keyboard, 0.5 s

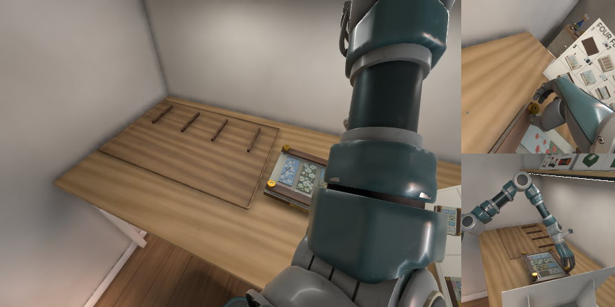R 460 487 386, 1 100 0, 97 -1 -26, 31, tips 15 24 125, 24 70 125, 7 70 125, -10 40 65, -22 40 58. Base. Head -38 46. Camera 557, 0 72 69, 100 0 0

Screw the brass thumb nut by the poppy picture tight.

> a1 q29 ring 0 0 1 little 0 -1 2
